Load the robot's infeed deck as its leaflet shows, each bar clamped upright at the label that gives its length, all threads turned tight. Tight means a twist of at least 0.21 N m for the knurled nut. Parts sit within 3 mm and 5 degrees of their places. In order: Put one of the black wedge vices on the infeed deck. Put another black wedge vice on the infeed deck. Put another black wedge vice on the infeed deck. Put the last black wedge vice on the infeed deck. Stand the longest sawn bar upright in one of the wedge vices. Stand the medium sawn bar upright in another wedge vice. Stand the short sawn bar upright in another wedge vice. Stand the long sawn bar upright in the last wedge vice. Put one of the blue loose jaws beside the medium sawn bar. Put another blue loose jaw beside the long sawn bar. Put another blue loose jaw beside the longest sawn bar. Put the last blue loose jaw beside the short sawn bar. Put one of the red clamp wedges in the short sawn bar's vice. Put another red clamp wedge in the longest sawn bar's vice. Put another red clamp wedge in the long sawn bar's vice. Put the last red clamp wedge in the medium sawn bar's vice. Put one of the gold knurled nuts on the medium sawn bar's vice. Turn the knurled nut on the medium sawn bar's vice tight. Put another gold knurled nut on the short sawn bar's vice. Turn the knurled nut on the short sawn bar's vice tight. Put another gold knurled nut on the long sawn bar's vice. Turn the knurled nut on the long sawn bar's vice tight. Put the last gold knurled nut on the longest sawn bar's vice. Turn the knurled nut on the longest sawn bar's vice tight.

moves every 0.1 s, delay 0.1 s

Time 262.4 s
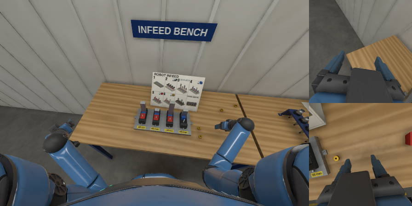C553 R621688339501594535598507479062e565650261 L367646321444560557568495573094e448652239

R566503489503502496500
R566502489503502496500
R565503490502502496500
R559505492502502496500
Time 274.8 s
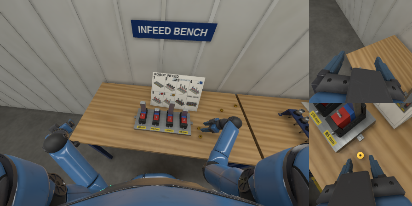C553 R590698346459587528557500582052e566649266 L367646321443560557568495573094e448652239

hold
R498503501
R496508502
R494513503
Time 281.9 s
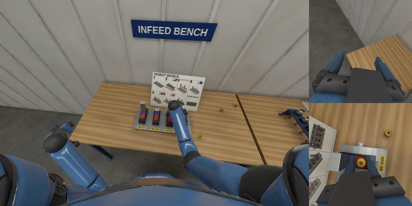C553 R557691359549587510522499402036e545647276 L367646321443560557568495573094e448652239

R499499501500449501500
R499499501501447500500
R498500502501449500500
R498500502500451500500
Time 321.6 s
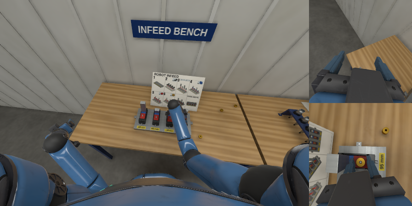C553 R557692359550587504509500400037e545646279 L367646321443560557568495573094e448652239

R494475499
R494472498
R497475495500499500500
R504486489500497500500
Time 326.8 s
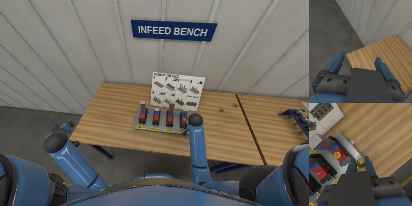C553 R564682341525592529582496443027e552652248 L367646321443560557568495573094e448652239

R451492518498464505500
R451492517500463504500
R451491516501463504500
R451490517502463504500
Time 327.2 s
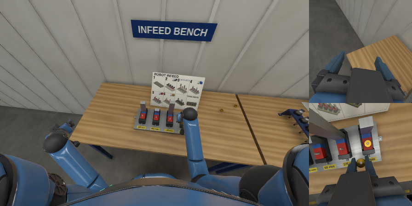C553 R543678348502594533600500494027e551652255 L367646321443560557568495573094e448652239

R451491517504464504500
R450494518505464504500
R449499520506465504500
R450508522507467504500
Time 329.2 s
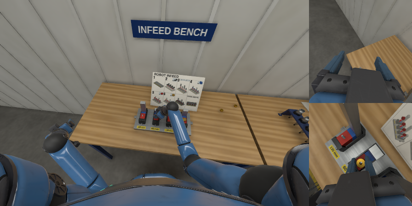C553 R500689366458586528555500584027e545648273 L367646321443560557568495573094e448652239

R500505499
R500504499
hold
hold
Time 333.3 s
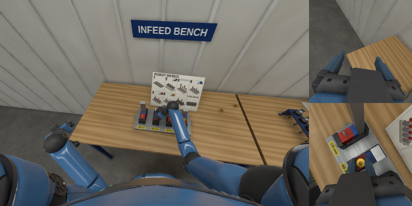C553 R500691366457587525551501586027e545648274 L367646321443560557568495573094e448652239

R502500501500548500500
R502500500500547500500
R502500500500547500500
R502500500500547500500
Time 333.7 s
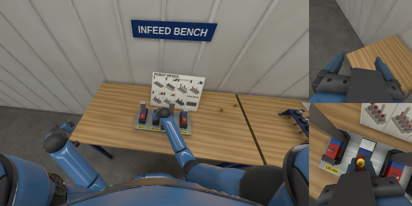C553 R501691367484587547595500532027e543650267 L367646321443560557568495573094e448652239

R502500499500549500500
R502501499500552500500
R502501498500553500500
R502501498500553500500
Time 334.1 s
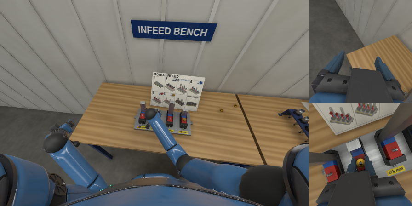C553 R502691367521587545591499459027e534646274 L367646321443560557568495573094e448652239

R501501497500553501500
R501501497500553501510
R500500497500547500508
R500500498500536500500
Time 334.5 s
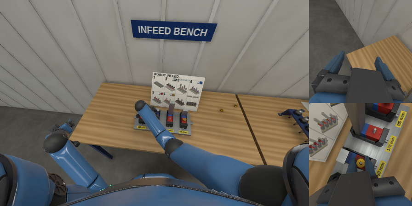C553 R503691366547587516534499406027e521635291 L367646321443560557568495573094e448652239

R499500499500515500500
R499499500501491500500
R500500500501470501500
R500500501500455501500
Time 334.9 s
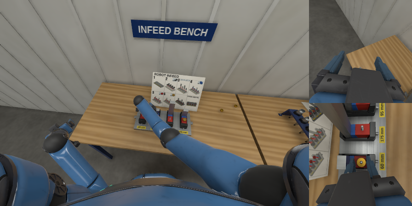C553 R503691365550586505511499401035e518629296 L367646321443560557568495573094e448652239

R500499502500449500500
R499500502501447500500
R498500502501446500500
R498500502500446500500
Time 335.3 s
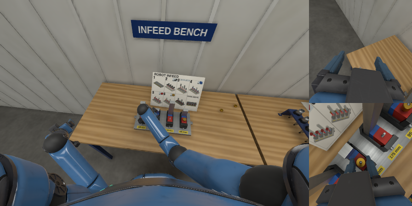C553 R502691367533587537574500433035e529643280 L367646321443560557568495573094e448652240

R498500502500448500500
R498500501501451500500
R498500500501452500500
R498500499500453500500
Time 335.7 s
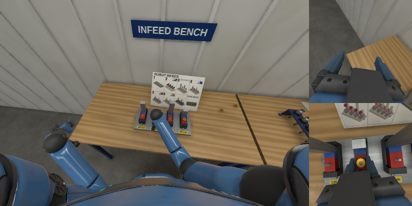C553 R501691367497587549600500505035e540649268 L367646321443560557568495573094e448652239

R498500499500453500500
R497500499501453500500
R498500499500453500465
R499500498500460500500
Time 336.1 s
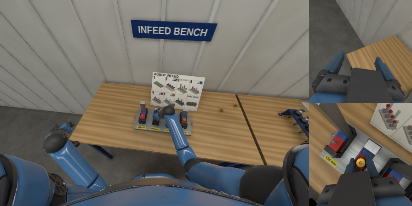C553 R500691367465587536572500570035e544649270 L367646321443560557568495573094e448652239

R499499498500470500500
R499500499500492500500
R500499501500516500500
R501499501500534499500
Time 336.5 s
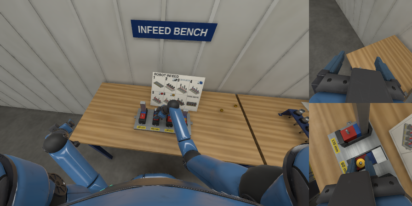C553 R500691366454587518538501592027e545647277 L367646321443560557568495573094e448652239

R502499501500543499500
R502499501500547500500
R502499501500547500500
R502499500500546500500
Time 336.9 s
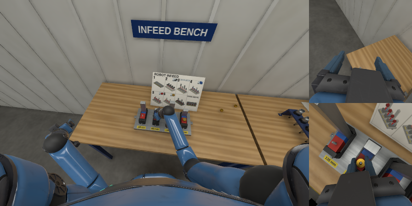C553 R500691367473587541584500554027e544649268 L367646321443560557568495573094e448652239

R502499500500547500500
R502500499500549500500
R502500499500551500500
R502500498500552500500
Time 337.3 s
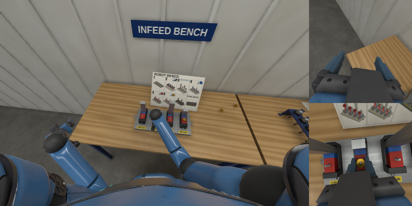C553 R501691367508587549599500485027e538648270 L367646321443560557568495573094e448652239

R502500498500553500500
R501500497500553500500
R501500497500553500500
R500500497500550500510
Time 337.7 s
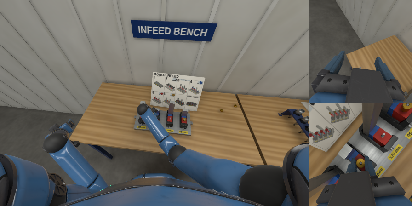C553 R503691367541587529559499419027e525640285 L367646321443560557568495573094e448652239

R500500497500540500508
R499499498500527500500
R499498499501514500500
hold
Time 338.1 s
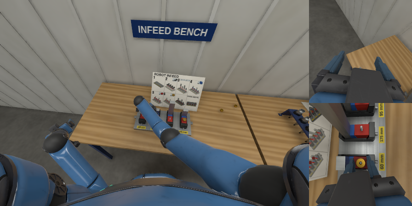C553 R503692365550586500502499400037e517627299 L367646321443560557568495573094e448652239

hold
hold
hold
hold
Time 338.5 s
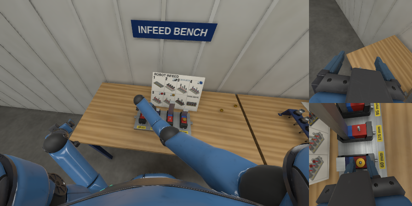C553 R503691365550586499498500400035e516626300 L367646321443560557568495573094e448652239

hold
R500500501500489500500
R500500501500476501500
R500500501500462501500
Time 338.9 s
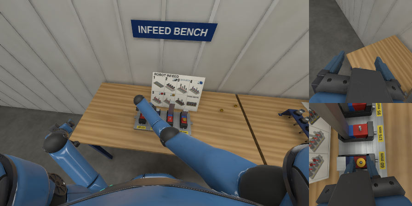C553 R503691365550587503505500400035e517628298 L367646321443560557568495573094e448652239

R500500501500452500500
R500500502500448499500
R499500502500447500500
R498500502500447500500
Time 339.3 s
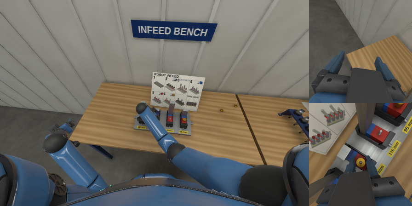C553 R502691366537587532566500425035e527641282 L367646321443560557568495573094e448652239

R498500502501448500500
R498500501501449500500
R498500500500451500500
R497500499500452500500
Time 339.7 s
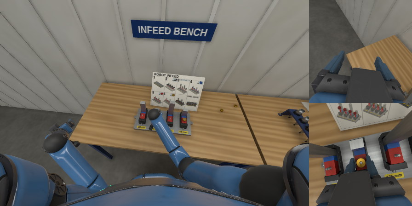C553 R501691367503587549600500494035e539649269 L367646321443560557568495573094e448652239

R497500499501453500500
R498501499501453500500
R498500499500453500500
R499499499500455500465
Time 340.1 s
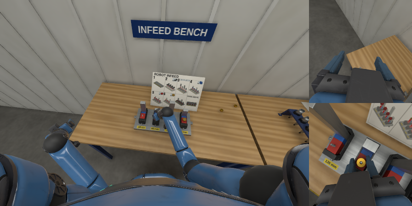C553 R500691367469587539579500562035e544649269 L367646321443560557568495573094e448652239

R499499499500463500500
R499500499500479500500
R500500499500502500500
R501500500500523500500
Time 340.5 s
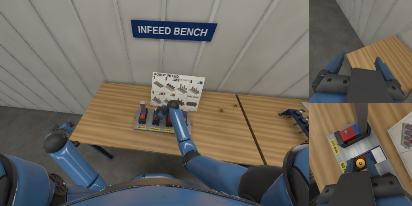C553 R500691366453587518538500593035e545647277 L367646321443560557568495573094e448652239

R502500501500538499500
R502500501500546499500
R502500501500547500500
R502500500500547501500
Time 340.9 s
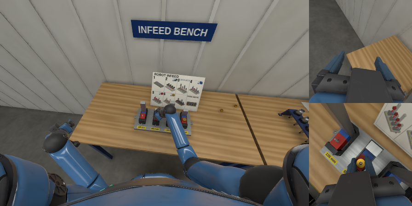C553 R500691367469587538577500563027e544649269 L367646321443560557568495573094e448652239

R502500500500547501500
R502500499500548500500
R502500499500550501500
R502500498500552501500
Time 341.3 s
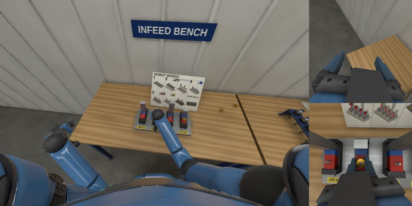C553 R501691367502587550600499497027e539649269 L367646321443560557568495573094e448652239

R502500498500553501500
R501500498500553501500
R501500497500553500500
R500500497500553500510
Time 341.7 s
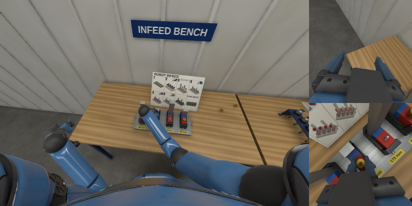C553 R503691367537587533568499426027e527642282 L367646321443560557568495573094e448652239

R500500497500546500508
R499500498500535501500
R499500499500515501500
R499500500501491500500
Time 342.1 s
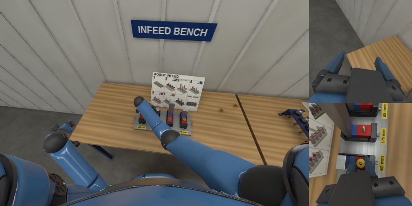C553 R503691365550586503507499400027e517628298 L367646321443560557568495573094e448652239

R499500501501470500500
R499499501500456501500
R500499502500449501500
R499500502501447500500
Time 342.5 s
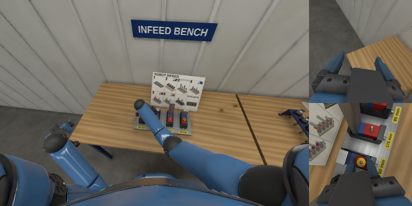C553 R503692366545587521543499410035e522637288 L367646321443560557568495573094e449652239

R499501502501447500500
R498500502500447500500
R498500502500448500500
R497500501501450500500
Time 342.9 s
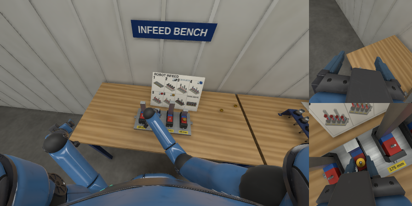C553 R502691367515587547595500468035e535647272 L367646321443560557568495573094e448652239

R497500500501452500500
R498500499500453500500
R498500499500453500500
R498500499501453500500
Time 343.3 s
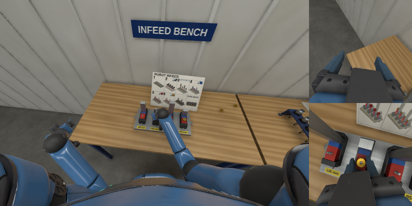C553 R500692367480587545592501540035e543650267 L367646321443560557568495573094e448652239

R498500499500453500465
R499500498500460500500
R499499499500470500500
R500500499500493500500
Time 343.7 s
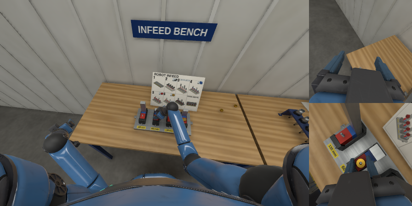C553 R500692366456587523547500588035e545647275 L367646321443560557568495573094e448652239

R500499500500516500500
R501499501500533499500
R501499501500543500500
R502499501500547500500
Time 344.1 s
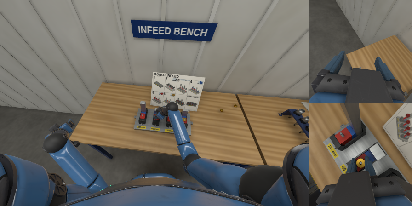C553 R500692366460587529559500581027e545648272 L367646321443560557568495573094e448652239

R502499501500547500500
R502499500500547500500
R502499500500547500500
R502500499500548500500
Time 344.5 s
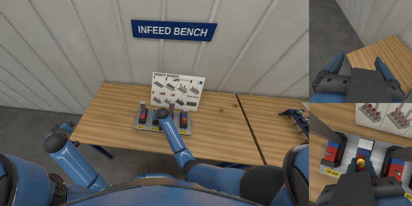C553 R501692367489587548598500522027e542649267 L367646321443560557568495573094e448652239

R502500499500551500500
R502500498500552500500
R502500498500553500500
R501500497500553500500
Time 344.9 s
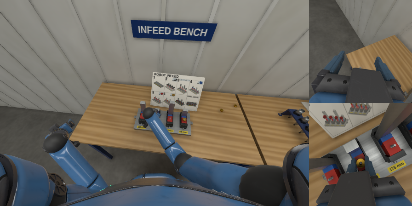C553 R502692367526587542586499448027e532645276 L367646321443560557568495573094e448652239

R501500497500553500500
R500500497500550500510
R500499497500540500508
R499499498500524500500
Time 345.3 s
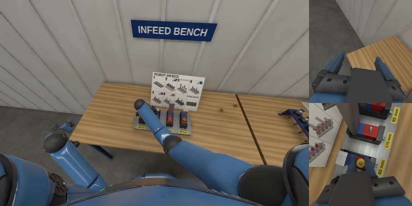C553 R503692366549586511524499403027e519632294 L367646321443560557568495573094e448652239

R499499500500500501500
R499499501501478501500
R500500500501461500500
R500500501500451500500
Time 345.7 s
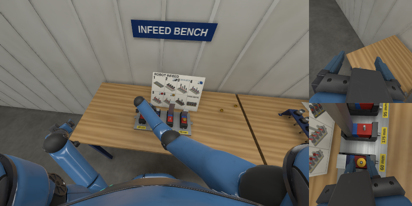C553 R503692366549587509519500402035e519631294 L367646321443560557568495573094e448652239

R500500502500447500500
R499500502500446500500
R498501502500447500500
R498500502501448500500
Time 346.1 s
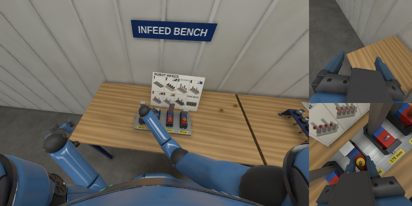C553 R502692367528587540582500443035e531645277 L367646321443560557568495573094e448652239

R497500501501449500500
R497500500500451500500
R498500500500453500500
R498500499500453500500
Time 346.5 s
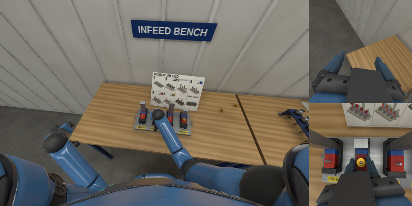C553 R501692367492587549599500517035e541649267 L367646321443560557568495573094e448652239

R498500499501453500500
R498500499501453500500
R498500498500457500465
R499499498500465500500
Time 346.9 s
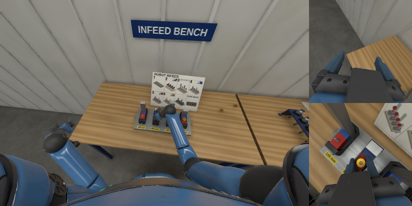C553 R500692366462587532564500577035e545649271 L367646321443560557568495573094e448652239

R500499499500477500500
R500499499500490500500
R500500499500497500500
hold
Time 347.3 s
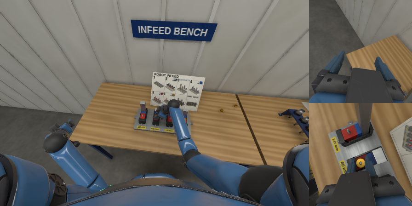C553 R500692366453587516533500595028e545646278 L367646321443560557568495573094e448652239

hold
hold
hold
R500500500500512500500
R500500501500524500500
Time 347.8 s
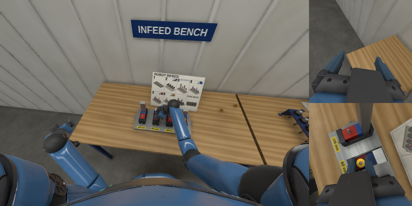C553 R500692366453587517534500594027e545646279 L367646321443560557568495573094e448652239

R501500501500535500500
R501500501499544500500
R502500501499547500500
R502500501499547501500
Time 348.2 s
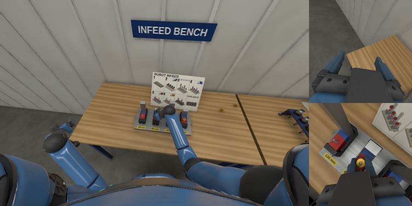C553 R500692367471587540580499560027e544649270 L367646321443560557568495573094e448652239

R502500500500546501500
R502500500500547501500
R502501499500549501500
R502501499500551501500
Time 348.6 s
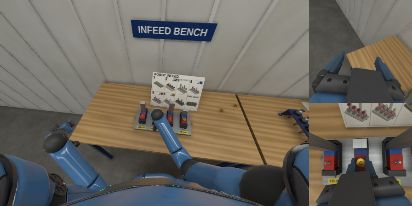C553 R501692367504587550600500493027e540649268 L367646321443560557568495573094e448652239

R502501499499552501500
R502501499499553501500
R501501498500553500500
R501501498500553500500
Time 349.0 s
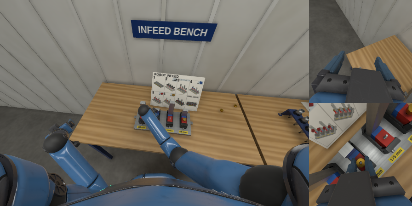C553 R502692367538587532565500424027e528643281 L367646321443560557568495573094e448652239

R501501497500549500510
R500500498500539500508
R500500498499522501500
R500499500500498501500
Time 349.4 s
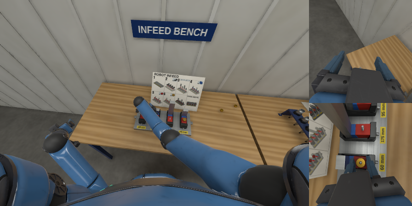C553 R503692365550586503506500400037e518629297 L367646321443560557568495573094e448652239

R500499501500476501500
R500499501500459500500
R499500501500450500500
R499500502500447500500
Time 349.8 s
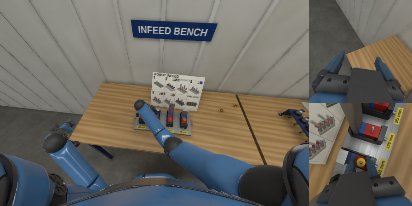C553 R502692366544587522546499411035e521635290 L367646321443560557568495573094e448652239

R499500503501447500500
R498501502501447500500
R498500501500447500500
R498499501500449500500
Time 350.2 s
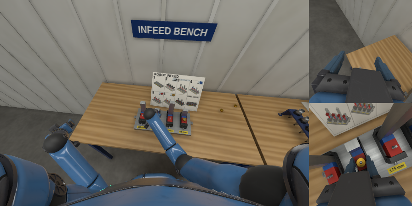C553 R501692367514587547596500472035e534647273 L367646321443560557568495573094e448652239

R498500500500451500500
R497500500500453500500
R498500499501454500500
R498500499501453501500
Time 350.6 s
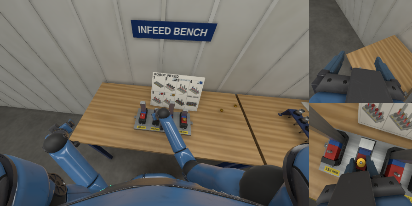C553 R500692367478587544590500543035e543650267 L367646321443560557568495573094e448652239

R498501498500452500465
R498499499500457500500
R499499499500466500500
R500500499500486500500
